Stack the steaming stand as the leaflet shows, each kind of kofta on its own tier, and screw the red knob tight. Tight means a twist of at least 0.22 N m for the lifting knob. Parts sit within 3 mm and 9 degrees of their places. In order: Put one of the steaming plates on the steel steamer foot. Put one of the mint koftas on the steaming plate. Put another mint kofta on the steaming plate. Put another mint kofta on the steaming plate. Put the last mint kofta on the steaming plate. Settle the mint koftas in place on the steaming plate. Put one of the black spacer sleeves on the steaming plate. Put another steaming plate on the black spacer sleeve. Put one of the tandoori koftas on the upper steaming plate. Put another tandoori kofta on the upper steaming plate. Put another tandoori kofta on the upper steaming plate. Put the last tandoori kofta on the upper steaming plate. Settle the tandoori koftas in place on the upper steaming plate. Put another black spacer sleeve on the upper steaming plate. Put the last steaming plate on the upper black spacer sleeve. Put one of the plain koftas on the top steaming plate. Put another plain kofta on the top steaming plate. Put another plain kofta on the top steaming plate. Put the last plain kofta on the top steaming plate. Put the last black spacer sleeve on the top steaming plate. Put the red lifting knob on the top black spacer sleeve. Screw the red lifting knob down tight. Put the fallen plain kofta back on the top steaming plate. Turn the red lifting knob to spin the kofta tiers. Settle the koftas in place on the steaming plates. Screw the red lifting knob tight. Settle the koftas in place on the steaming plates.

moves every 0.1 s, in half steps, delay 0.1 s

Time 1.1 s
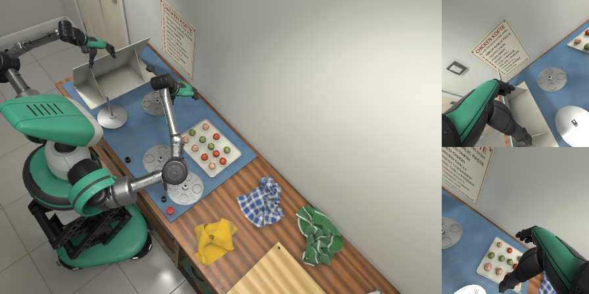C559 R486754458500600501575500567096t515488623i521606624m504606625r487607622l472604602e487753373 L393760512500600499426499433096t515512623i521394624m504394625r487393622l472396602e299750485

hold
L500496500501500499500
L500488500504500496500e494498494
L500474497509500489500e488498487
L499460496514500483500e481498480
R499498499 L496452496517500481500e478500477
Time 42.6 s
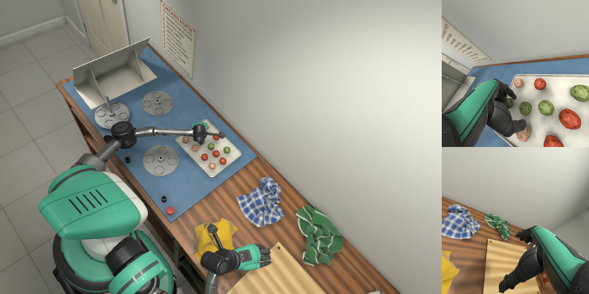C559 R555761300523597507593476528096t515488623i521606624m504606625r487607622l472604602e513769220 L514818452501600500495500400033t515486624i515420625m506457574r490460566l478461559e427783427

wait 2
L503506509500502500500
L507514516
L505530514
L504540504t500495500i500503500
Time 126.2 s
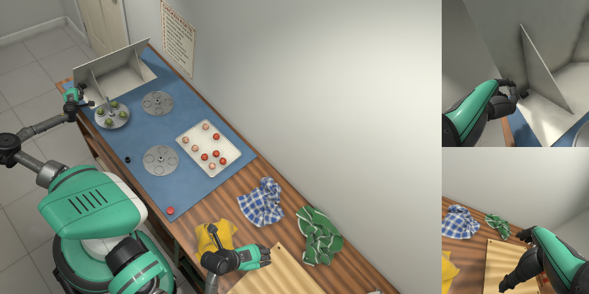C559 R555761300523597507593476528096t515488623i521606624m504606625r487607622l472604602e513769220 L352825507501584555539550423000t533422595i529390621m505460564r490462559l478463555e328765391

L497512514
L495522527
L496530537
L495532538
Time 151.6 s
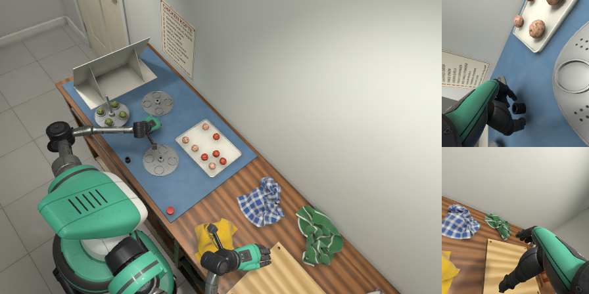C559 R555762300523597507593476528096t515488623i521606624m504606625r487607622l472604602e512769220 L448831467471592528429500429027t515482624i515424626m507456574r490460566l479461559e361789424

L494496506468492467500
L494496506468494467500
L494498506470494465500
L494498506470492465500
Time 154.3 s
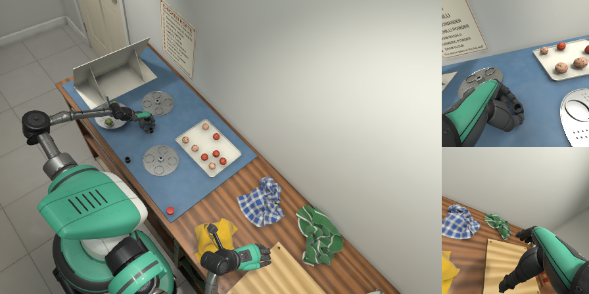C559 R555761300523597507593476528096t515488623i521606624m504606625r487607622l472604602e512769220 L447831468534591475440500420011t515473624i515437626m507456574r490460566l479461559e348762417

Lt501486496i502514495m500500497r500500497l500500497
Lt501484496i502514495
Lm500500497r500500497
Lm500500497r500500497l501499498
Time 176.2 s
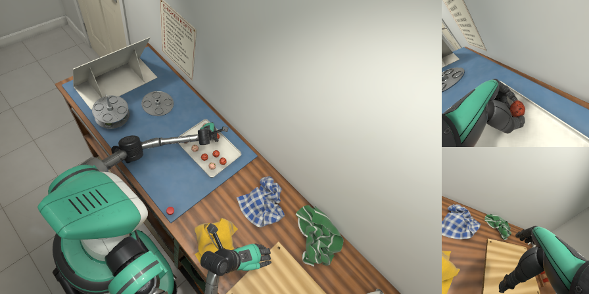C559 R555761300523597507593476528096t515488623i521606624m504606625r487607622l472604602e513769220 L533830464542591509520500402020t515478625i515429626m506457574r490460566l479461560e434797419

Lt501492498i501509498m500500498r500500498l500500498
L500500500t501488497i502513496m500500497r500500497
Li502512497m500500497l501500497
Lt501486497i501513497m500500497r500500497
Li501512497m500500497r500500497l501499498
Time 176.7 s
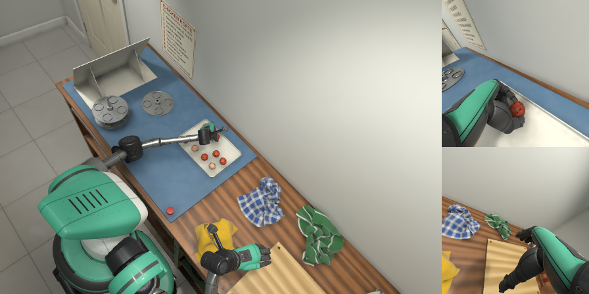C559 R555761300523597507593476528096t515488623i521606624m504606625r487607622l472604602e513769220 L533830464542591509520500402019t515478624i515431625m506457571r490460563l479461557e434797419

Lm500500497l500500498
L494488500t501487497m500500497r500500497l500500498
L487468501500498500500
L463452508500496500500m500500497r500499497l500499498e473486523
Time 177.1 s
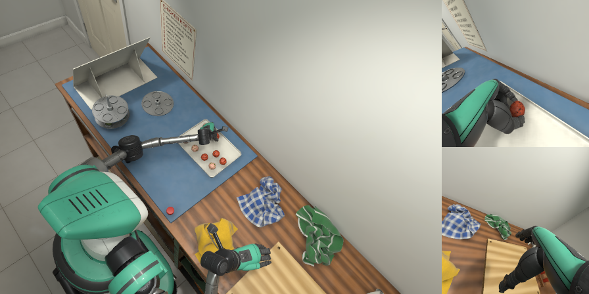C559 R556762300523597507593476528096t515488623i521606624m504606625r487607622l472604602e513769220 L532829464542591509520500402019t515477624i515431625m507456567r490460560l479460555e434797419

L426448515500492500500e441492537
L389458523499488501500m500500497r500499498l500499498e410502545
L366472525499486501500
L358484525499486501500
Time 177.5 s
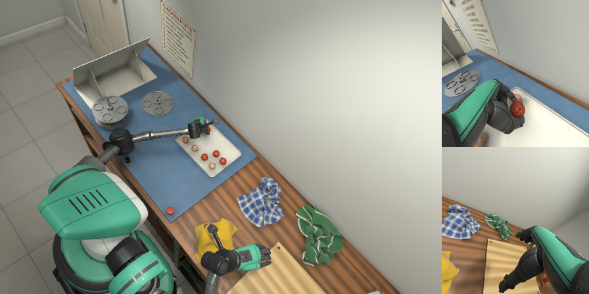C559 R556762300523597507593476528096t515488623i521606624m504606625r487607622l472604602e513769220 L517819467541590511526500403019t515477624i515431625m507456564r490459558l478459552e424796425

L357488524499486501500m500499499r500499499l500499499
L357486521499486501500e377494519
L355482520499486501500e375482512
L355476514499484501500r499499499e375474503
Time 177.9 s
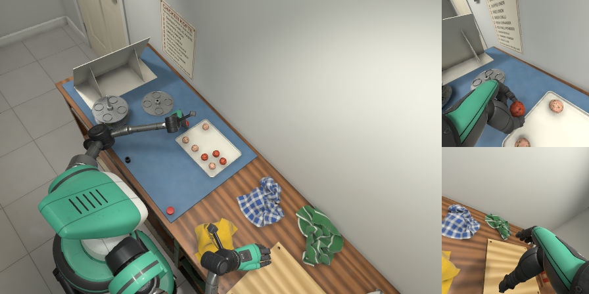C559 R556761301523597507593476528096t515488623i521606624m504606625r487607622l472604602e513769220 L488816472540590515535500406019t515477624i515431625m507456563r490458557l478458551e400798431

L357472510499484501500e378462495
L357468504499482501500
L357468498499480501500
L357470493499476501500
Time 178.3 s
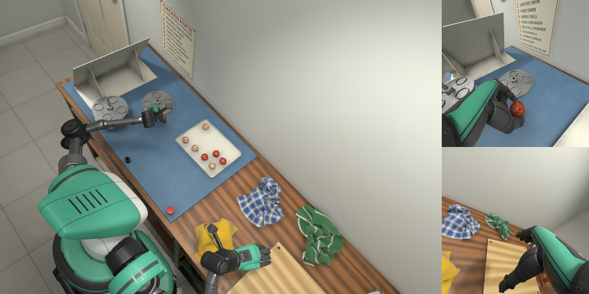C559 R555761301523597507593476528096t515488623i521606624m504606625r487607622l472604602e512769220 L460810474538590520546500411019t515477624i515431625m507455563r490458556l478458551e375790430

L357474490499474501500
L356480488499472501500
L355486487499470501500e403362410
L355490490499468501500e421382401
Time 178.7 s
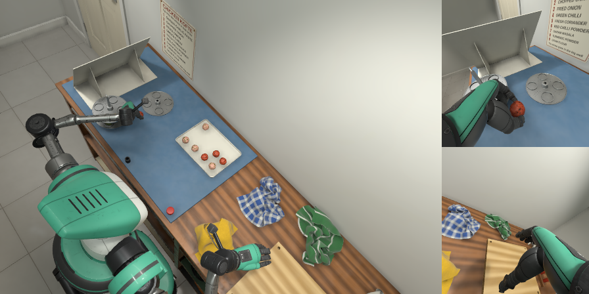C559 R555761301523597507593476528096t515488623i521606624m504606625r487607622l472604602e512769220 L431805472534590527561500421019t515477624i515431625m507455563r490458556l478458551e350770420

L356492494497466500500e438408398
L357496504497466500500
L360498515499466501500
L371498535499468501500
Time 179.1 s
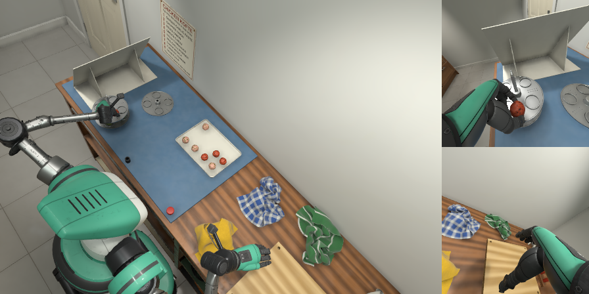C559 R555762300523597507593476528096t515488623i521606624m504606625r487607622l472604602e512769220 L402804472527590533578500437019t515477624i515431625m507455563r490458556l478458551e337749399

L390500556499472501500
L421500565499480501500
L453500558499488501500
L481500541501494501500
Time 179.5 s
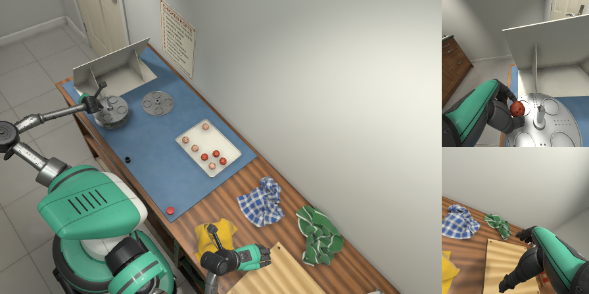C559 R555761300523597507593476528096t515488623i521606624m504606625r487607622l472604602e512769220 L381804483521591536587499451019t515477624i515431625m507455563r490458556l478458551e334745392

hold
hold
L501498499
hold
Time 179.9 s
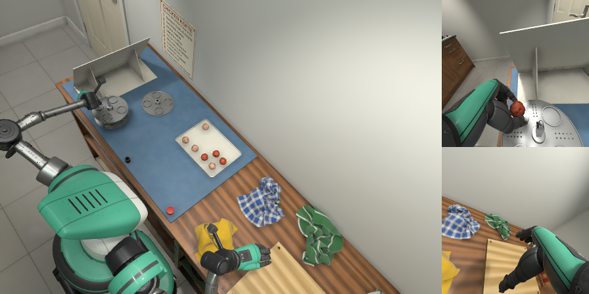C559 R555761300523597507593476528096t515488623i521606624m504606625r487607622l472604602e512769220 L380804486520591537588500453019t515477624i515431625m507455563r490458556l478458551e335746394

Lt500487497i502513497r500499500
hold
hold
L503514500t500490498i501510498
L504530502t500492499i501509499
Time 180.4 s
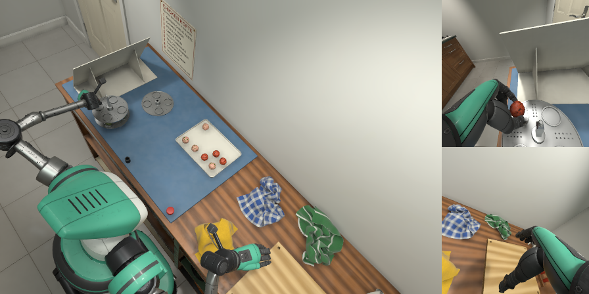C559 R555761300523597507593476528096t515488623i521606624m504606625r487607622l472604602e512769220 L380804486520591538588500453019t514477624i515431625m507455563r490457556l478458551e335746395

L504538502t500493499i501507499m500500501r500500501
L503532500t500495499i501505499l500501501
L500520500t500498499i500502499r500501500l500500501
L500508500t501500500i500499500m500500499r500500499l500499500
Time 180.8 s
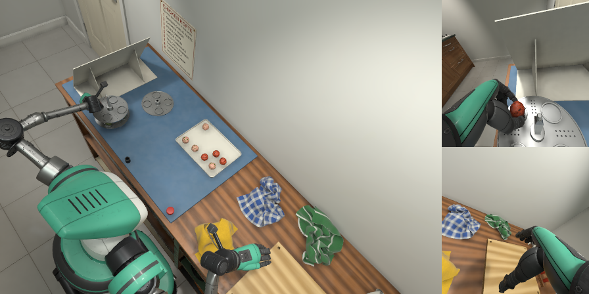C559 R555761301523597507593476528096t515488623i521606624m504606625r487607622l472604602e512769220 L381811486520591537588500453020t514478624i515431626m507456564r490457557l478458551e336748396

Lt500501500i500499500m500500499l500499499
Lt500501500i500498500
Lt500502500i500498500
Lt500505500i500494500m500500502r500501501l500501501
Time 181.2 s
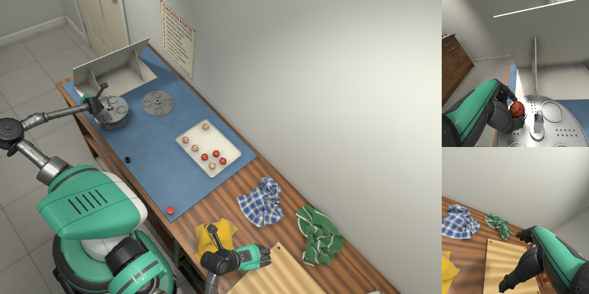C559 R555761300523597507593476528096t515488623i521606624m504606625r487607622l472604602e512769220 L381812486520591538588500453022t514479624i515429626m507455563r490457556l477458551e336748397

Lt501505500m500501506r500503503l501503503
Lt501502500m500502507r500502506l501501503
Lm500501507r500501504l501502505
L500490497m500500505r500500503l501500503
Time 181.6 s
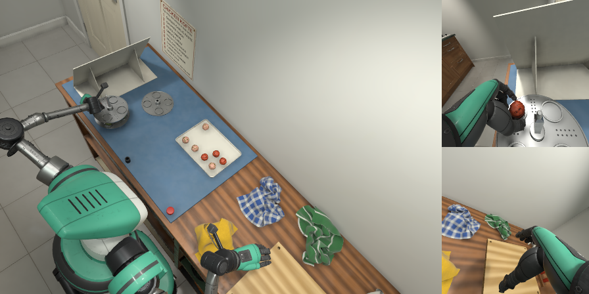C559 R555761300523597507593476528096t515488623i521606624m504606625r487607622l472604602e512769220 L381812486520591538588500453029t514484624i515423626m507457568r490460559l478460553e336748397

L500470494499502499500m500499504r500500502
L507450482499508501500r500500502l500500502
L518436464499518501500r500500502
L535442447497530503500r500500502
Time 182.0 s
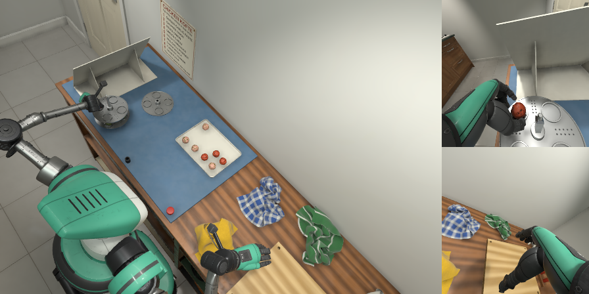C559 R555761301523597507593476528096t515488623i521606624m504606625r487607622l472604602e512769220 L381807485521591537587500451028t515483624i515423626m507456574r490460563l479460557e335746394

L552460436494540503500r500500502l501500502
L569486436493548507500t500504500i500497499r500500502
L582508447491550508500
L593526461491550511500
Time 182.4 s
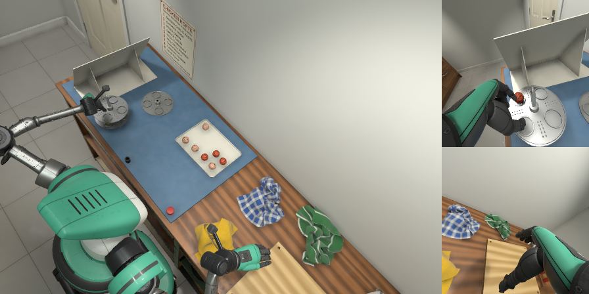C559 R555761300523597507593476528096t515488623i521606624m504606625r487607622l472604602e512769220 L391798473526592528572500431029t515483624i515422626m507456574r490460565l479461559e332744386

L605536474491548511500i500499500
L614542483491548514500
L622544488493548515500
L627542491494548517500
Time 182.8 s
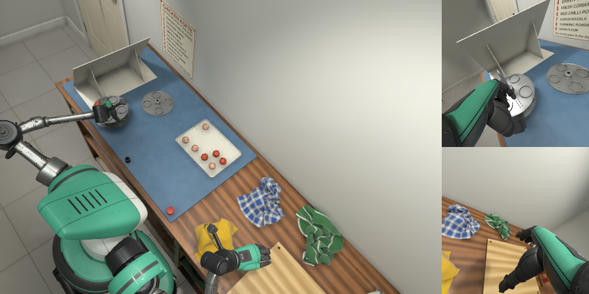C559 R555761300523597507593476528096t515488623i521606624m504606625r487607622l472604602e512769220 L412805466525596513545500411034t515487624i515420625m507456574r490460566l479460560e336747397

L632538493495548515500
L635530490497546517500
L635522487498546518500
L636516483500546517500e633650569
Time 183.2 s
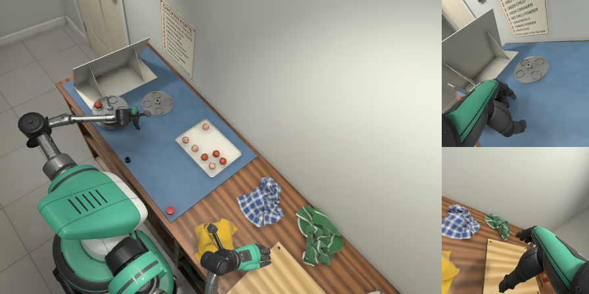C559 R555761300523597507593476528096t515488623i521606624m504606625r487607622l472604602e512769220 L437813464515599502513500401034t515487624i515420625m507456574r490460566l479460560e349768419

L639506477501546518500e645608550
L641498470504544518500e648570536
L639492463507542519500e645544521
L635494459508538517500e638522511
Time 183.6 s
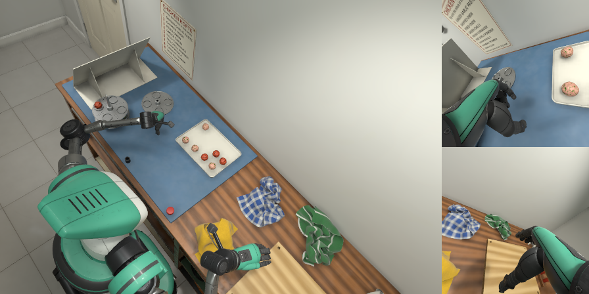C559 R555761301523597507593476528096t515488623i521606624m504606625r487607622l472604602e513769220 L465815460502600498482499402034t515487624i515420625m507456574r490460566l479460560e378792430

L634492455508534514500
L630496450507532513500
L628496446507530513500
L627502442508526511500
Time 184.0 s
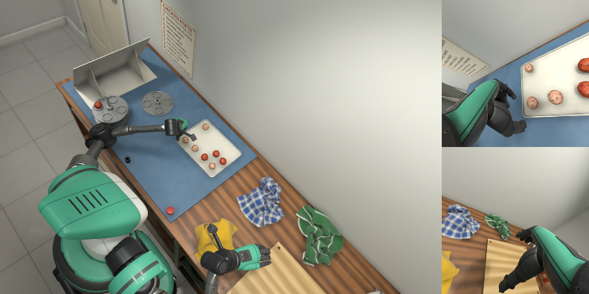C559 R555761300523597507593476528096t515488623i521606624m504606625r487607622l472604602e513769220 L491814451490599504458499409034t515487624i515420625m507456574r490460566l479460560e405795431

L627506439508522509500
L624510439507518507500e611478454
L622514436507514507500e607474444
L614518437507510504500e600474437
